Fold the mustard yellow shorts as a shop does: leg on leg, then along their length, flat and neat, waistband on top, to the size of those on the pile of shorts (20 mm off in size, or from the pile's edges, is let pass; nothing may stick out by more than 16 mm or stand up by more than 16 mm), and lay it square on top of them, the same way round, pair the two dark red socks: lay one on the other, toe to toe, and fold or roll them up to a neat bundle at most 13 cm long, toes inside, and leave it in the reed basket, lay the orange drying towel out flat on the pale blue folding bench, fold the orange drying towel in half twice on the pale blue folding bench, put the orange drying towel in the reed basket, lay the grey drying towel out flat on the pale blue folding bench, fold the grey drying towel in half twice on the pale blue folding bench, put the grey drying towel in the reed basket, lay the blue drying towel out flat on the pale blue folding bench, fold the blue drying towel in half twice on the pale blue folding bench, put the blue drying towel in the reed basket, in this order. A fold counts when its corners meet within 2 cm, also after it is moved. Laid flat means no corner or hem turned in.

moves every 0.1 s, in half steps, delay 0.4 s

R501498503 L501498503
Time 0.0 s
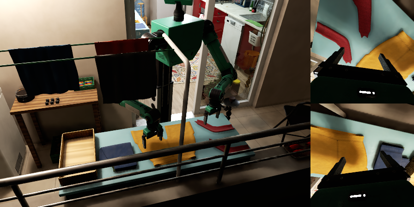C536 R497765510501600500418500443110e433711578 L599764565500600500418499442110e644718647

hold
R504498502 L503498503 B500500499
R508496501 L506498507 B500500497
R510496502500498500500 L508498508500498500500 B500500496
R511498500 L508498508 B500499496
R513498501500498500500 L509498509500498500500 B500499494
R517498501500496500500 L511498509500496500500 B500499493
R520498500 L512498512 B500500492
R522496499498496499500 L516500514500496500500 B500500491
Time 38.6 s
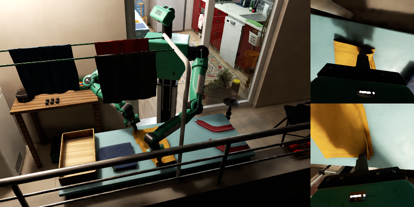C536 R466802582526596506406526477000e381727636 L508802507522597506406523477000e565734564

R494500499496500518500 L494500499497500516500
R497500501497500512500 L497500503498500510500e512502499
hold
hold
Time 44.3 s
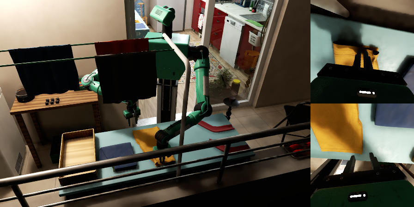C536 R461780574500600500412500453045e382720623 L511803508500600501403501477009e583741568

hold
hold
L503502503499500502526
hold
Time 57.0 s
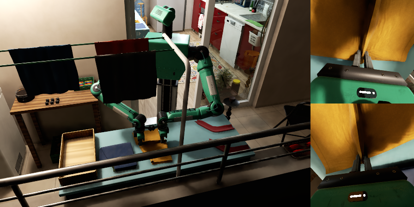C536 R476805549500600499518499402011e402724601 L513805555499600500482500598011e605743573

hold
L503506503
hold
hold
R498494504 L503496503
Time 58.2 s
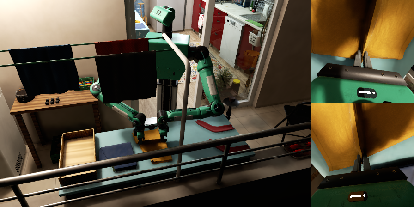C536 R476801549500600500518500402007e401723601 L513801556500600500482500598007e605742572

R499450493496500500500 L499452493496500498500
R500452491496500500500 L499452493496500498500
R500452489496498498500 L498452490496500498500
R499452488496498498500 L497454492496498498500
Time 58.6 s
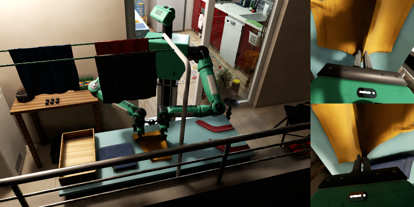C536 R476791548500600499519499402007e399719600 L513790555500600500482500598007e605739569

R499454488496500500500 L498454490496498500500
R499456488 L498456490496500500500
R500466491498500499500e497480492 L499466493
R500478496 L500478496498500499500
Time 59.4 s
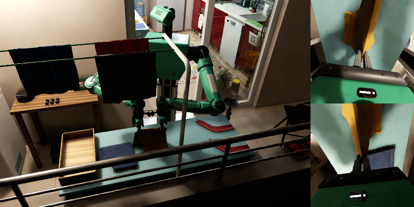C536 R475771543501600494520494402007e396710598 L512771551502600494481506598007e602732563

hold
hold
hold
hold
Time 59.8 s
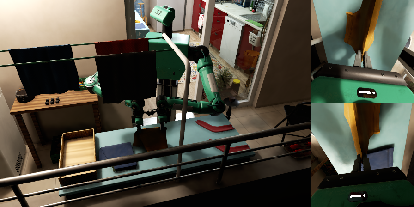C536 R475770543501600494520494402007e396709598 L512770551502600494481507598007e602732563

hold
hold
hold
hold
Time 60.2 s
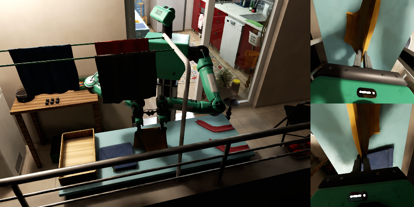C536 R475770543501600494520494402007e396709598 L512770551502600494481507598007e602732563

hold
hold
hold
hold
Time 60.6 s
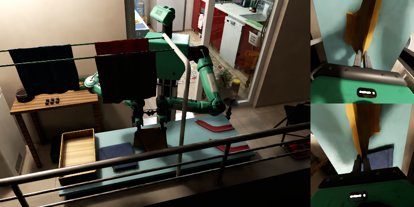C536 R475770543501600494520494402007e396709598 L512770551502600494481507598007e602732563

hold
hold
hold
hold
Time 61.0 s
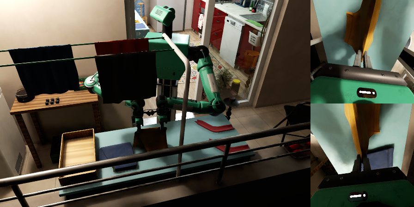C536 R475770543501600494520494402007e396709598 L512770551502600494481507598007e602732563

hold
hold
hold
hold
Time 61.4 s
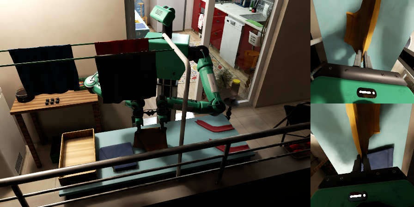C536 R475770543501600494520494402007e396709598 L512770551502600494481507598007e602732563

hold
hold
hold
hold
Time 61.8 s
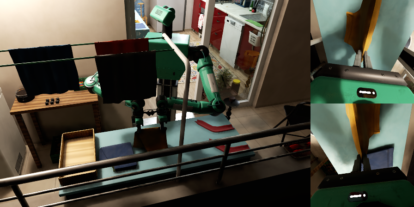C536 R475770543501600494520494402007e396709598 L512770551502600494481507598007e602732563

hold
hold
hold
hold
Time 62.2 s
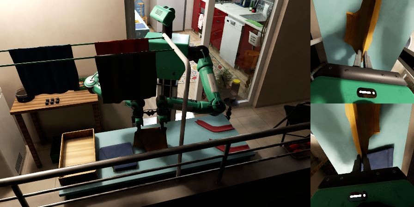C536 R475770543501600494520494402007e396709598 L512770551502600494481507598007e602732563

hold
hold
hold
hold
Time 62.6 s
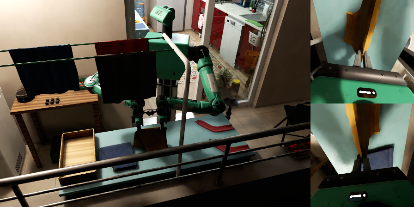C536 R475770543501600494520494402007e396709598 L512770551502600494481507598007e602732563

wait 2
R502488496497498501500 L499488497498500499500e499484488
R500478489494498499500 L500476491496498498500e499470478
R497466481492498499500 L498466484494498499500e497460472
R495460476492498499500 L496460481492498499500e492462474
R494458473492498499500 L493458477492498499500e489454471
R492462474492498499500 L491460476492498499500e489450471
R489462471490498498500 L488462473492498499500e485458476
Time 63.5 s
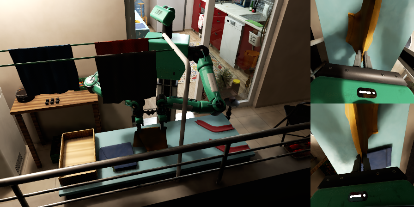C536 R475768542501600492520492402007e396708597 L512768550502600492480508598007e602729560

R488464468490498498500 L486464472492498499500e480468480
R486468468490498498500 L483466470490498498500e478464479
R485470465490496498500 L482470468489496500500e479454478
R481476463490496498500 L480476465489496500500e478460481
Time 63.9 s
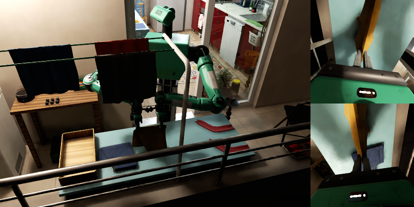C536 R473758535503599485522485404007e394703597 L510758544504599486479515597007e599717553

R480482461490498498500 L481482463490498498500
R478488460492500499500 L479488462492500499500
R478490462492500499500 L477490463492500499500
R475492463 L474492464494500499500
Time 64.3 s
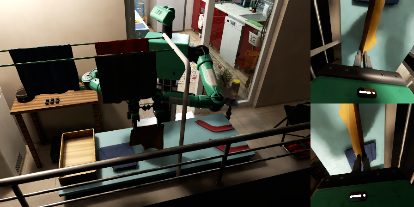C536 R470753528505598479524478405007e393701597 L506753537505598480477521595007e596710550

R472494464494500499500 L472494464494500499500
R472494464 L471494463
R472494465496500498500 L472494464496500500500
R472494465495500498500 L472496465494500499500
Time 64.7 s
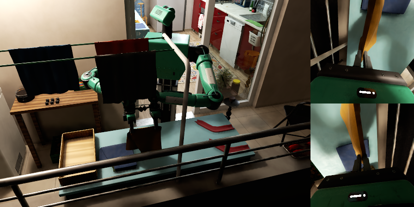C536 R465750519506596473524472407007e392699597 L501750529507596474476527593007e590706548

R472496465494500499500 L472496465494500499500
R471496467496500500500 L471494467496500500500
R472494465496500500500 L471496467496500500500
R472494465494500499500 L472496465494500499500
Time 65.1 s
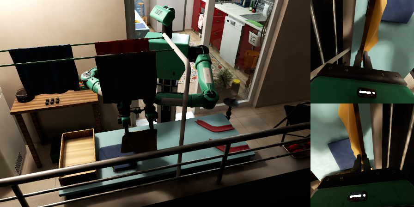C536 R457749510508595470524469408007e391699597 L493749519507595470476531592007e581704547

R472494465 L470496465
R471496467494500499500 L469496467494500499500
R472496465494500499500 L472496465494500499500
R470498465 L473496466
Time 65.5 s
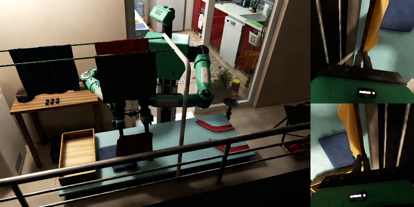C536 R451749503508594467524466409007e392698597 L487749512508594468476533591007e575702546

R472496465496500498500e512490483 L472498465496500500500
R472496465e514492484 L472498464
R472496465 L473498466
R473498466497500501500 L473498466498500499500
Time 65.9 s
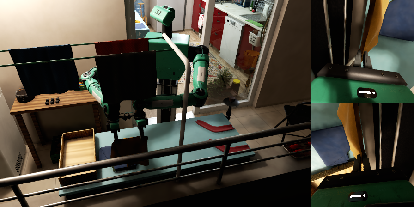C536 R444749495508593464524463410007e392698596 L480749504509593464477537590007e566700547

R472498464496500500500 L472500465
R472498464 L472500465496500500500
R474502471 L474504471
R480512491 L480512491
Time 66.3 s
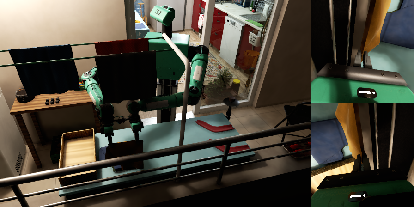C536 R437749486509592463523461411007e394697594 L473749496509593463477538590007e556698549

R486522511 L487520514
R491526529 L493524530502500501500
R494524539502500501500 L494526539
R493528541504500502500 L494528539502500501500
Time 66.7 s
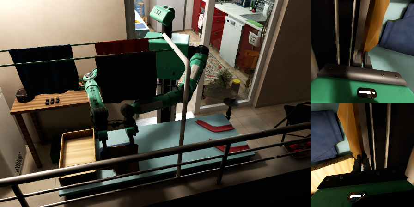C536 R430750479510592461523460411007e398697591 L466750488509592462477539589007e545696552

R493530536504500502500 L495530537
R495532535504500502500 L495532535504500502500
R496532533504500502500 L494532532
R494534532504500500500 L496534533504500502500
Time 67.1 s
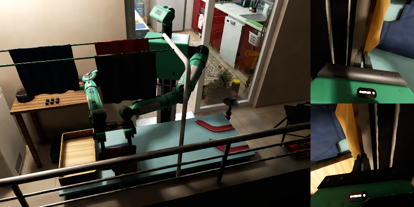C536 R427755483509592462523461411007e395700595 L463756493509592463477538589007e543699554

R494532534e489510515 L495532535504500502500
R492526538502500501500 L494528539
R494522543 L492520542
R493518545 L493518545
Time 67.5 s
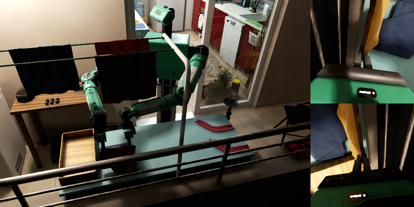C536 R425764491508593465524464410007e391704600 L461764501509593465476536590007e544706556

R493514545 L493516545
R493512545 L491512544
R491510544 L491510544
R494506534 L495506535
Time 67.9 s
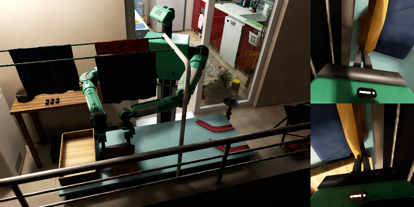C536 R423770499508594466524465409007e387705605 L460770508508594466476535591007e544709557

R497502523 L499500522e495498502
L501500512
R503498503
hold
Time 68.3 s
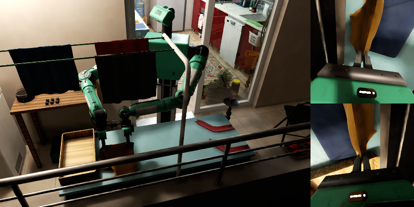C536 R421773508508594466524465409007e381706613 L457773518508594466476535591007e544713559

L502496501
hold
hold
R504494502
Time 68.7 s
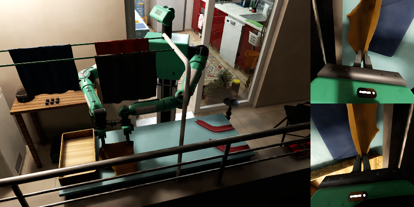C536 R421774511508594466524465409007e380706615 L457774520508594466476535591007e544713559

hold
R504496502
hold
hold
R501502507498500499500 L501500507
